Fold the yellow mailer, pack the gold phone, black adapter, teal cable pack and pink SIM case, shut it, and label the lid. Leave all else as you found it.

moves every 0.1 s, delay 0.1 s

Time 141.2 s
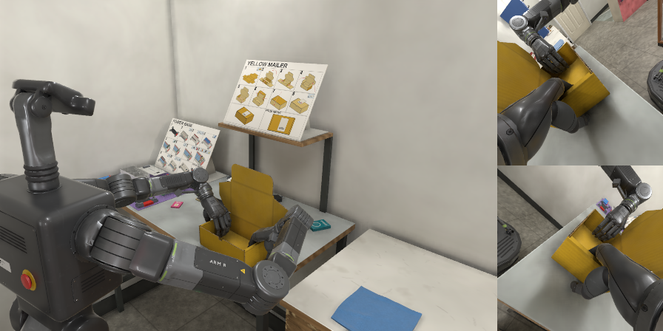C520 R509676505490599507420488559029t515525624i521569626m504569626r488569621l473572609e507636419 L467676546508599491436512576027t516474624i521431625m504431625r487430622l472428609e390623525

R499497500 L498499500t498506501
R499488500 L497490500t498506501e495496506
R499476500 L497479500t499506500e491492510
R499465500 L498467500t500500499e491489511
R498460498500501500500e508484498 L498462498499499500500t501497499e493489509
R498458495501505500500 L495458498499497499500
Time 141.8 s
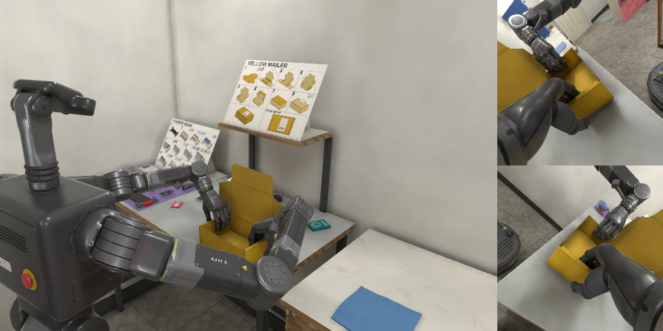C520 R509666506490599507420488559029t515525624i521569626m504569626r488569621l473572609e509634419 L467667546508599491436512576033t514479624i521431625m504431625r487430622l472428609e387621528

R498460490502509501500 L490459499499493498500
R497469486503513502500 L483467500498488497500
R496478482504517503500 L479477501497484497500t500499500
R496484480504519504500 L476484501496482496500
R497486480504519504500 L476485500496482496500
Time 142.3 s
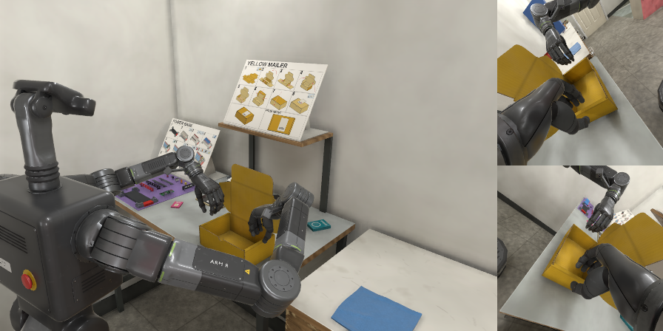C520 R508651500490598514435483574029t515525624i521569626m504569626r488569621l473572609e512628408 L461651546513599490423516562030t515476624i521431625m504431625r487430622l472428609e372622536

R497487481504519503500 L476486500497482496500
R497487482503518503500 L479487500497483496500
R497491488502511502500 L485492500498489497500
R498496495501504501500
hold
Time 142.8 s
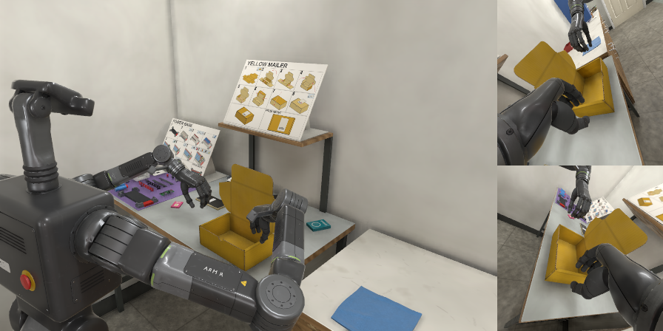C520 R507645492490597522458476587029t515525624i521569626m504569626r488569621l473572609e512623389 L452646546522597491411524540030t515476624i521431625m504431625r487430622l472428609e353629540

hold
hold
L498498499
hold
R498498499 L497498499
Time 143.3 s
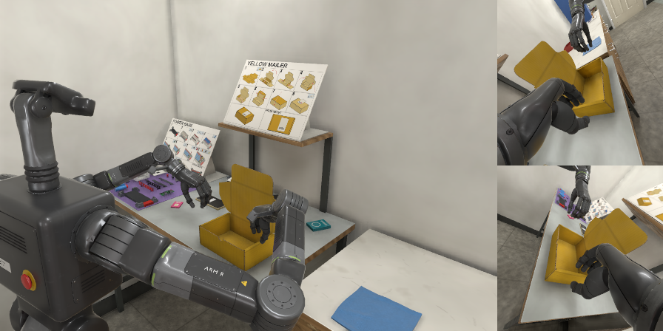C520 R508646492489597522458476587029t515525624i521569626m504569626r488569621l473572609e512623388 L452646546522597490412524540030t515476624i521431625m504431625r487430622l472428609e352629540

R497498498 L496497498
R497498498 L496497498
hold
hold
hold
L498487500
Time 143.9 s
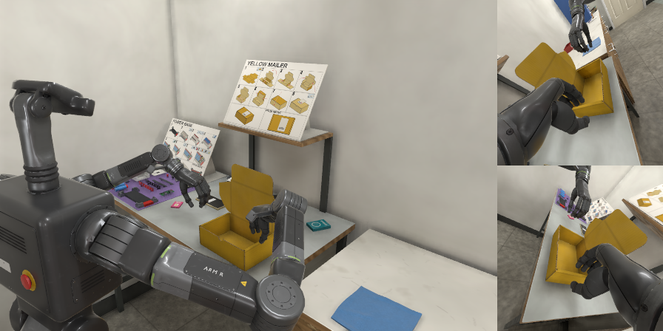C520 R507645492489597522458476587029t515525624i521569626m504569626r488569621l473572609e512623388 L451645545522597490412524540030t515476624i521431625m504431625r487430622l472428609e352629540

L498475500
L499467499
L499470499
L499480499
hold
